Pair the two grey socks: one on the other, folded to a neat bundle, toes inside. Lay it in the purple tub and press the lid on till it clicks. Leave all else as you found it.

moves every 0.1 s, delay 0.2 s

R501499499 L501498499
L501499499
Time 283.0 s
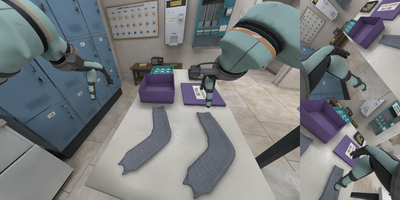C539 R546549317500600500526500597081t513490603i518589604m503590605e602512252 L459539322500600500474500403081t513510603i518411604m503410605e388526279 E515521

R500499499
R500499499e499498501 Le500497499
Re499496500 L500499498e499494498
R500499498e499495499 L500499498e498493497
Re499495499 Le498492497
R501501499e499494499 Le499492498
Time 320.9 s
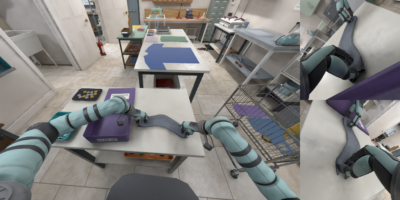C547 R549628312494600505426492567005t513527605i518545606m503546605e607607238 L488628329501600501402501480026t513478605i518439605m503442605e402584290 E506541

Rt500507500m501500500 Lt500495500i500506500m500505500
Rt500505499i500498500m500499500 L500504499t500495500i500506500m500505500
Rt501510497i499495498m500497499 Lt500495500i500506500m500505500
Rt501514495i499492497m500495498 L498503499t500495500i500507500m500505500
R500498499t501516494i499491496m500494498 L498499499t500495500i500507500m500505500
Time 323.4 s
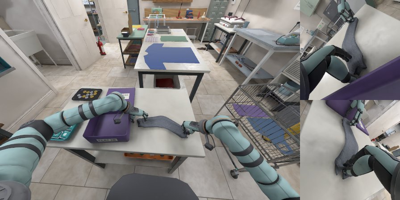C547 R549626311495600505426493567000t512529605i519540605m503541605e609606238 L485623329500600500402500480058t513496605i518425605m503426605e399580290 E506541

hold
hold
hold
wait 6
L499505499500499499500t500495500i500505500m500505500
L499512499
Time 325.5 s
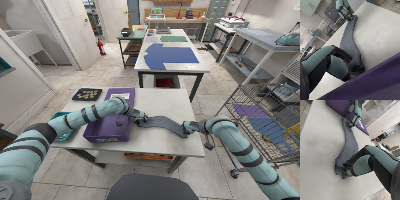C547 R549627312495600505426493567000t512529605i519540605m503541605e608606238 L487628329502600501402502479034t513484605i517438605m503439605e401584289 E506541

L500504499t500496500i500504501m500504501
L501504499t500496500i500504500m500504500
L501504500t500495500i501504500m500505500
L501504500t500495500i501505500m500505500
Lt500495500
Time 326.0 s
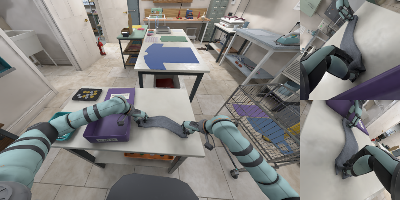C547 R549627312495600505426493567000t512529605i519540605m503541605e608606238 L489628329502600501402502479023t513479605i517443605m503445605e402584290 E506541

L500504499t500495500i500504501m500504501
L501504499t500495500i500504500m500504500
L501504499t500495500i500505500m500504500
L500504499t500495500i500505500m500505500
L500504499t500495499
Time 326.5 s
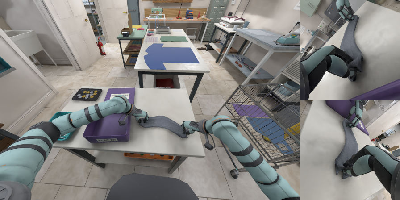C547 R549627312495600505426493567000t512529605i519540605m503541605e608606238 L490628330501600500402502479010t513472605i518449605m503451605e403584291 E506541

Lt500494500i500499500m500504501
Lm500505500
L498500499t500494500m500505500
L498495499t500492499m501500500
Lt500491499m500499499
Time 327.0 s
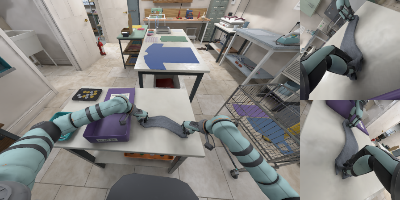C547 R549627312495600505426493567000t512529605i519540605m503541605e608606238 L490628330501600500402501479003t513469606i518450605m503456606e404584291 E506541

L499497499i500501500m500503499
Lt500492497i500504499m500506498
Lt500487495i500509497m501509497
Lt501485495i499511497m501510497
L500499499
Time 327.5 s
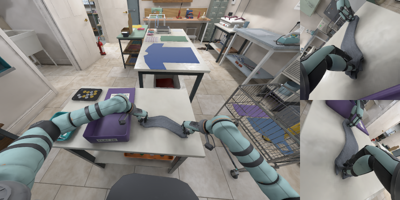C547 R549626311495600505426493567000t512529605i519540605m503541605e608606238 L490627329500600500402500479001t513465606i518449605m503455606e403583291 E506541

R499498500
R497490502498500498500
R493481504496500496500 Lt500483494i500510497m501509496
R486476510492499492500
R479476516488499487500
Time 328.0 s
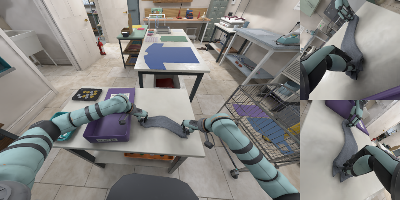C547 R548623313498600502426497567000t512529605i519540605m503541605e609604244 L490627329500600500402500479000t513466606i517451606m503456607e403583291 E506541

R477482519486500484500
R477489518485500483500e474467563
R477496518485500483500e466471554 Lt500482494
R477503518486500483500t502516495e460474546
R477513517487500484500e456482537
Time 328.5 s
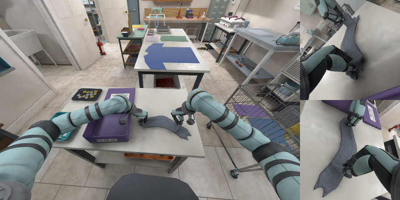C547 R537616322527593475430537562000t512529605i519540605m503541605e599586278 L490627329500600500402500479000t514466606i518451606m504456607e403583291 E506541

R479521516488500486500e454490526
R486520510492500491500e466498514
R494514503497500496500e483504503
R499508499
hold
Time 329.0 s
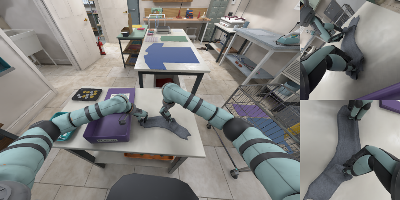C547 R529624328546578458441562552000t511529605i519540605m503541605e580581290 L491627329501600500402501479000t514466606i518451606m504456608e404583290 E506541

hold
hold
hold
hold
hold
hold
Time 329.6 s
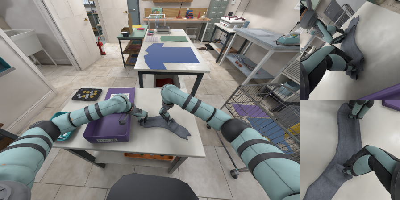C547 R529625328546579459441562552000t511529605i519540605m503541605e580582289 L490627329501600500402501479000t514466606i518451606m504456608e403583291 E506541

hold
R500498500t502513496i498496498m501499499
R498498501t501500499i500510502m500511501
R497498501t501486500i500523502m500521502
R497497502t502481500i500527501m500524501
R498491502t501481499i499523498
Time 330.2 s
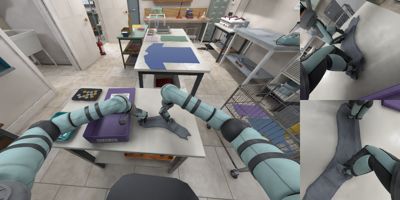C547 R528625329546579459441562552002t511529605i518542605m503546605e579582290 L490627329501600500402501479000t514466606i518451606m504456608e403583291 E506541

R500484499502500502500t500489499i499513498m500511499
R508474492506500507500t500496499m500506499
R517468485510500511500m500503499
R525475478513500515500
R530485474515500517500e548525457
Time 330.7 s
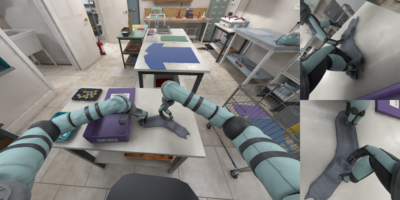C547 R529617328540584464437554556046t513510604i517569605m503568605e589579288 L490627329501600500402501479000t514466606i518451606m504456608e404583290 E506541

R532495472515500518500e543534445
R531503472515500518500e536536435
R530512473515500517500e527538425
R528518475514500516500e515535421
R521521482510501511500
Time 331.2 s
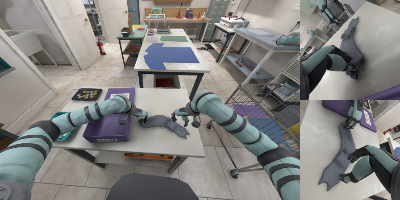C547 R543613315509599492426512566046t513510604i517569605m503569605e610597256 L490627329501600500402501479000t514466606i518451606m504456608e403583291 E506541

R512519490505501505500
R504511496502500502500
hold
hold
R500499499
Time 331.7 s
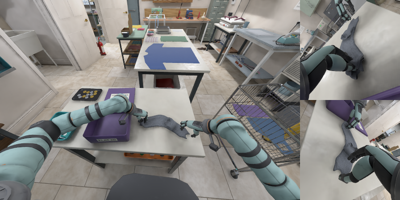C547 R551622309494600505426493566046t513510604i517569605m503569605e610604237 L490627329500600500402500479000t514466606i518451606m504456608e403583291 E506541

R500500499t500504500i500497500m500498500
R499506500t500506500i500495500m500495500
R497512501500501499500
R497513500t500504500i500495500m500495500
R499511499t500504500i500495500m500495500
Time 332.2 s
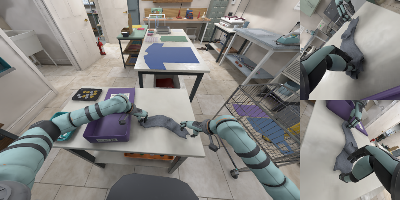C547 R551625310495600505426493567040t513514604i517566605m503566605e609606236 L490627329500600500402500479000t514466606i518451606m504456608e403583291 E506541

R499507500i500495500
Rt500504500i500495500m500496500
R498503501i500495500m500496500
R497503502i500495500m500496500
R497504502i500495500m500496500
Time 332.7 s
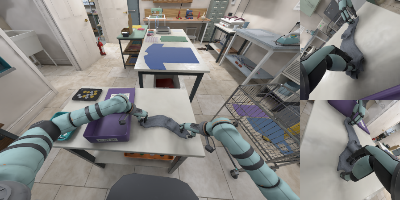C547 R550628310496600504426494567031t512516604i517559605m503560605e608607236 L490627330500600500402501479000t514466606i518451606m504456608e404583292 E506541

R497504502t500506500i500495500m500496500
Ri500495500m500496500
R498504502i500494500m500496500
R497504502i500494500m500496501e493506497
R497504502t500505499i500494499m500496500
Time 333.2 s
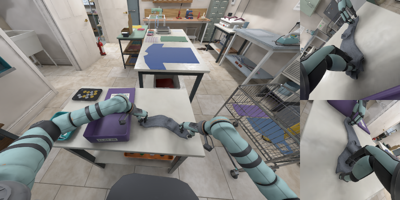C547 R549628311497600504426495567029t512512605i517552606m503554605e607607238 L490627330500600500402500479000t514466606i518451606m504456608e404583292 E506541

Ri500494499m500495500
R498504501i500494500m500495500
R497503501t500503500m500495500
R498503501i500495499m500495500
Ri500495498m500495500
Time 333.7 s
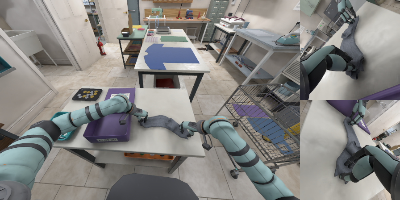C547 R548628312496600504426495567020t512512604i517543606m503547605e606608239 L490627330500600500402501479000t514466606i518451606m504456608e404583292 E506541

Rm500495500
Rm500495500
Rt500507500i500502501m500500499
Rt501512499i500499500m500499499
Rt501517498i500496499m500498499
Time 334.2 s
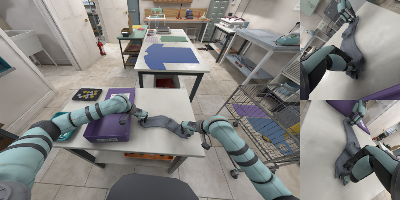C547 R548628312496600504426495567014t512512604i517538604m503539605e606608239 L490627330500600500402501479000t514466606i518451606m504456608e404583292 E506541

Rt501518497i499494497
Rt501516497m501496499
Rt501512498i499496498m501496499
hold
hold
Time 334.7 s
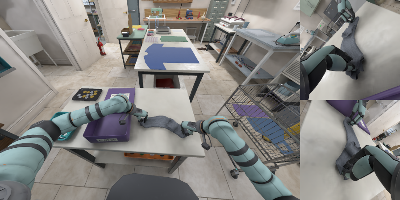C547 R548629312496600504426494567001t513523603i517536603m504537604e606608238 L490627330500600500402500479000t514466606i518451606m504456608e403583292 E506541

hold
R499501500t501510498
R499500500
hold
R499499499
hold
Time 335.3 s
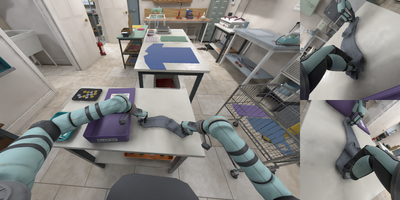C547 R548628312496600504426494567000t513523604i516536603m504536604e606608238 L490627330500600500402500479000t514466606i518451606m504456608e403583291 E506541

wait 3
R500497499
R500495499
R500493500
R500493499
R500495499
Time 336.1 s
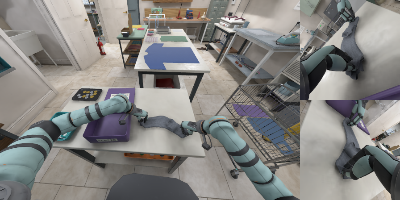C547 R548627312496600505426494567000t513524604i516536603m504536604e606607239 L490627329500600500402500479000t514466606i518451606m504456608e403583291 E506541

hold
hold
hold
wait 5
R497490501499500498500
R493481504496500496500
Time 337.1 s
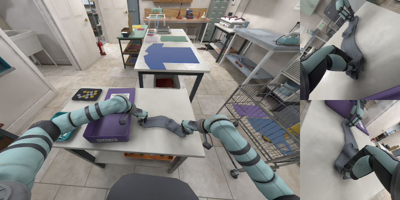C547 R548626312496600505426494567000t513524604i516536603m504536604e607607239 L490627329500600500402500479000t514466606i518451606m504456608e403583291 E506541

R486477510491500491500
R480478515487499487500
R478484517486500485500
R479490516486500484500e476470558
R480496515486500483500e470472551
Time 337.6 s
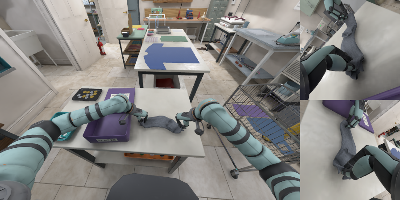C547 R540617318514598486427520566000t513524604i516536603m504536604e604594266 L490627329500600500402500479000t514466606i518451606m504456608e403583291 E506541

R479503515486500484500
R479511515486500485500
R480518515488500486500
R486518509493500491500
R494513503497500496500
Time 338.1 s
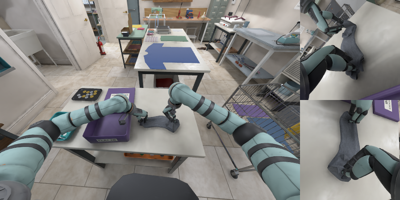C547 R530620326543582461439558555000t513524604i516536603m504536604e585581288 L490627329500600500402500479000t514466606i518451606m504456608e403583291 E506541

R499506500
R501501499
hold
hold
hold
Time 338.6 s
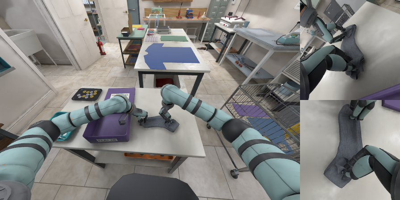C547 R528624327545579459442561553000t513524604i516536603m504536604e581582289 L490627329500600500402501479000t514466606i518451606m504456608e403583291 E506541

R499499500
R497499501t501504499i501502501m499507502
R496498502t500493500i502520503m499522503
R496497503t500486501i502532503m499530502
R496491503t500484501i501526501m500523500
R498481502502502502500i501519499m500514499
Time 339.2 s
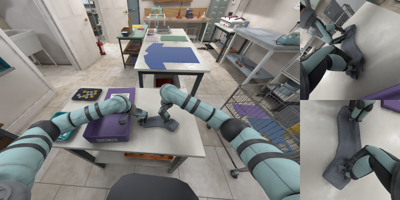C547 R527624328545579459441561553020t513520604i517551606m503553607e579581290 L490627329501600500402501479000t514466606i518451606m504456608e403583291 E506541

R505467502506507506500m500508499e516491499
R513458501511511511500e529492494
R525462499514514512500e540498486
R535472499515515512500
R544480500516515512500
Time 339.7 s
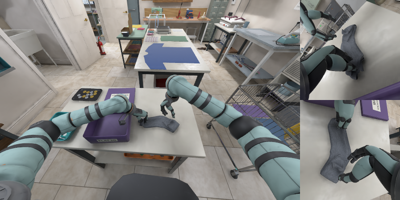C547 R531608330528590466444544570048t513509605i518570605m503569605e591578288 L490627329501600500402501479000t514466606i518451606m504456608e404583291 E506541

R551486500516515511500
R555492500516514509500e538517455
R555496501515513507500e530518454
R549499502512511505500e522514460
R540500502509508503500e514510468
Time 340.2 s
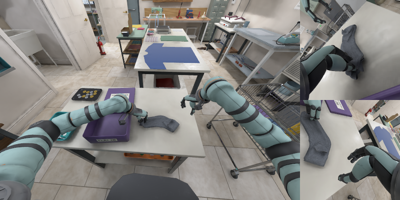C547 R557602331503600492460509591049t513508605i518570605m503569605e613585265 L490626329501600500402501479000t514466606i518451606m504456608e403583291 E506541

R523500501505504501500
hold
hold
hold
hold
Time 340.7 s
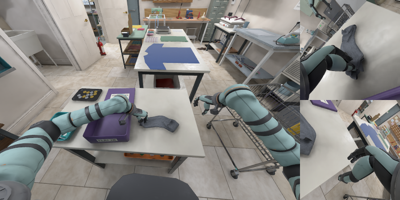C547 R568603333500600500467500594049t513508605i518570605m503569605e617588257 L490627329500600500402500479000t514466606i518451606m504456608e403583291 E506541

hold
hold
R499498498
hold
R499499499
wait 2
